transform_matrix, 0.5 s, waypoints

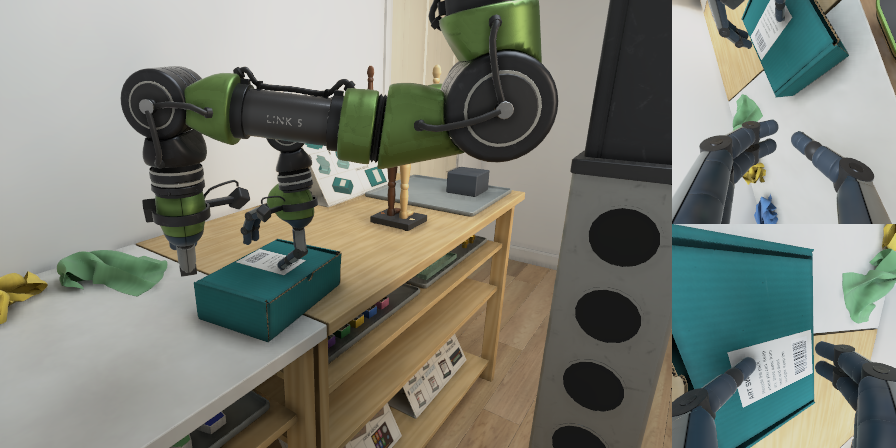R 440 91 109, 51 7 -86, 85 12 51, 63, tips 0 -39 145, 12 41 146, -12 41 146. L 392 301 189, 57 -36 -74, -63 39 -67, 14, tips 0 16 145, 12 -15 146, -12 -15 146. Base. Camera -152 657 436, 57 -75 -32, -80 -60 -1
right matrix: -0.137 0.851 0.507 0.440 0.991 0.117 0.072 0.091 0.002 0.512 -0.859 0.109; gripper: 0.063; thumb: 0.000 -0.039 0.145; index: 0.012 0.041 0.146; middle: -0.012 0.041 0.146
left matrix: -0.527 -0.628 0.572 0.392 -0.850 0.389 -0.355 0.301 0.000 -0.674 -0.739 0.189; gripper: 0.014; thumb: 0.000 0.016 0.145; index: 0.012 -0.015 0.146; middle: -0.012 -0.015 0.146
base: 0.000 0.000 0.000

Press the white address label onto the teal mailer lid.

right matrix: -0.136 0.848 0.512 0.477 0.991 0.116 0.072 0.075 0.002 0.517 -0.856 0.109; gripper: 0.067; thumb: 0.000 -0.042 0.146
left matrix: -0.527 -0.629 0.572 0.393 -0.850 0.389 -0.356 0.302 0.002 -0.673 -0.740 0.188; index: 0.012 -0.014 0.146; middle: -0.012 -0.014 0.147
